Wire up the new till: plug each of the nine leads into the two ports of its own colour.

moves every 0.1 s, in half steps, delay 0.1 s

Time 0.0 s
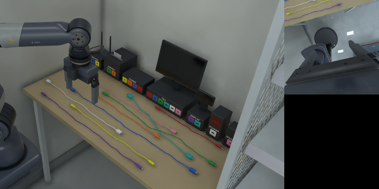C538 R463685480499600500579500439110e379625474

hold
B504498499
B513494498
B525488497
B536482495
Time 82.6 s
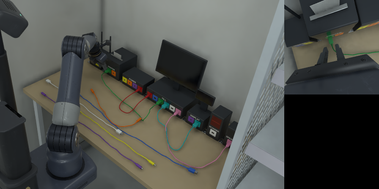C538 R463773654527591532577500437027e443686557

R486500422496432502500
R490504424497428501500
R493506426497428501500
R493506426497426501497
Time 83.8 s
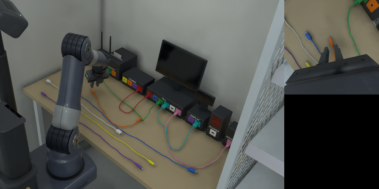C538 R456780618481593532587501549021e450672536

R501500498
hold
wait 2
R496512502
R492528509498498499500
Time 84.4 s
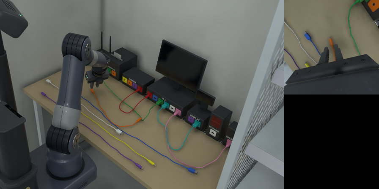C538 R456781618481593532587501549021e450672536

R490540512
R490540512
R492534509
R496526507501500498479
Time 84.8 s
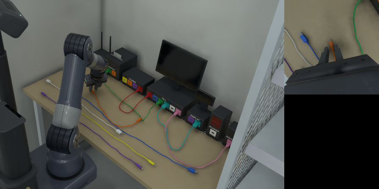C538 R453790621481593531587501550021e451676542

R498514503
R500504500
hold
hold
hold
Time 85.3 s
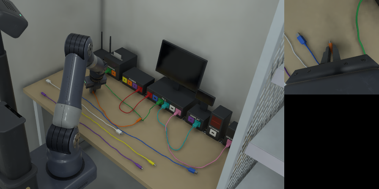C538 R453792622482593531587500550010e451677545

R502478497
R504456498500502500500
R508442505500516500500
R512442518502532501500
R519460529502550501500
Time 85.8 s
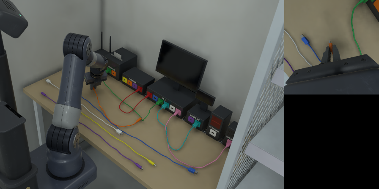C538 R454785623484593532589500545010e450675541

R524482540500564500500
R525494542500568500500
R525494542500570500500
R526492541500570500500
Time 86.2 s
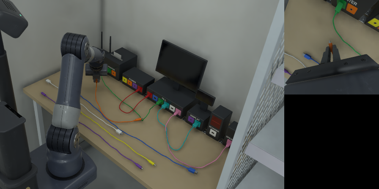C538 R458780631499593536600500504010e448675542

R528494542501572498500
R527496539503570499500
R529500540502564501500
R530512541500546500500
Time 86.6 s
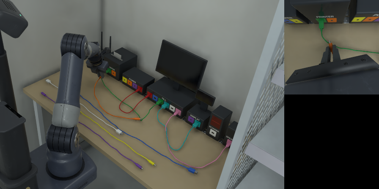C538 R464779640518593532589499454010e446679549

R533526538500526500500
R530528531
R524522522503504499500
R512510510
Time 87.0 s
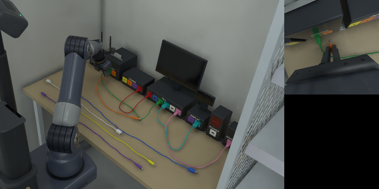C538 R470783649524593527576499435010e448688559

R503502502500500500500
hold
hold
hold
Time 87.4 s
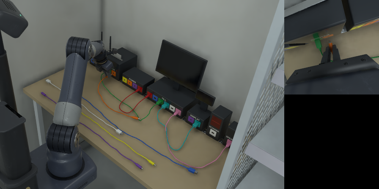C538 R472785650525593527575499434010e448689561

hold
R508496505
R516496513503500499500
R516498515
R513498513503500499500
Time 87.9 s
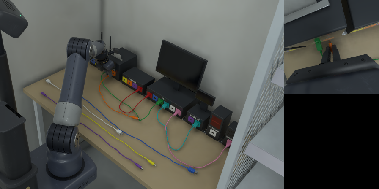C538 R474785652525593528575500434010e449690561

R512498510
R515498514504500498500
R518498516
R516498515
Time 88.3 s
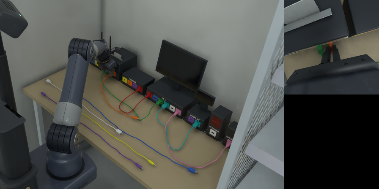C538 R476785655525593528575500434010e450692563

R516498515
R515496514
R506496506504500498500
R498496496503500499500
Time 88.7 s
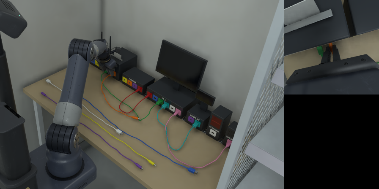C538 R476785655524593527575499434010e450693564

R499496494
R499496494
hold
hold
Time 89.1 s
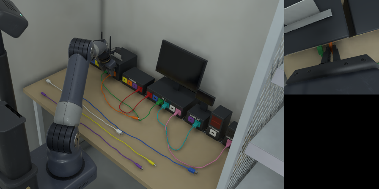C538 R476785655524593528576500434010e450692563

R504496500
R507496504500500500511
R507496504
hold
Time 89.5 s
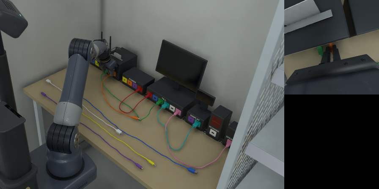C538 R476785655524593528576500435015e450693563

hold
R499494497
R493478488
R484458477
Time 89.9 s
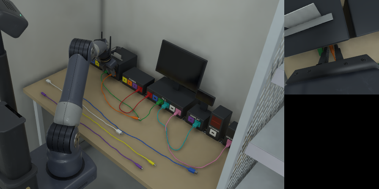C538 R476784655524593528576500434021e451693564

R470440454500502500500
R465434429500506500500
R492454402500518500500
R531482382500530500500
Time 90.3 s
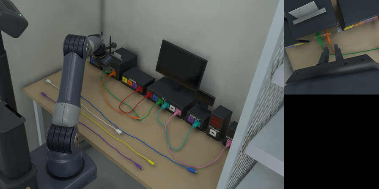C538 R471771641526593527571500430021e447680549

R553500377500536500500
R559504376500536500500
R560504374497538501500
R561504373497540501500
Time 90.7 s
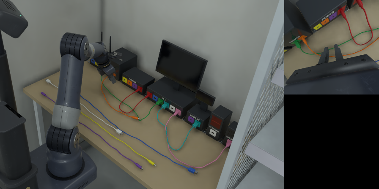C538 R482772618532593520553501415021e448673538

R560504374500538500500
R560504374500538500500
R560504374498538499500
R557508379498536499500
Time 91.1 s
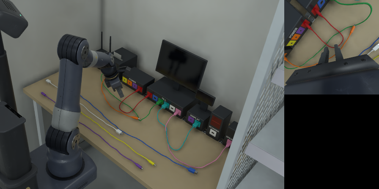C538 R495773591536593511527501404021e450667523

R550516404498530499500
R543526430500522500500
R531532463500512500500
R519532489
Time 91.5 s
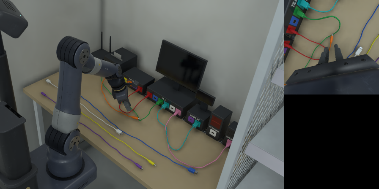C538 R505777572537593504508501400021e451665516

R510520499
hold
hold
hold
hold
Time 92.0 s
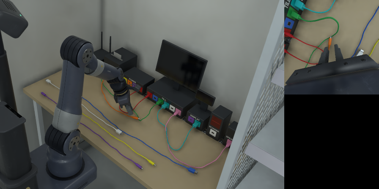C538 R506781572537593503507500400021e454666519

R501500506499514497497
R501502510498530492500
R500506514497546486500
R502510516495558482500
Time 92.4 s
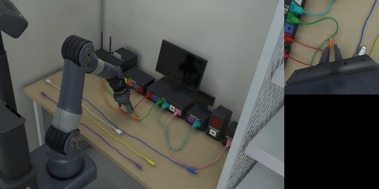C538 R506781574542590494487499401018e454668524

R511526509495550485500
R520542499497532491500
R523544491500516496500
R520534491501504498482
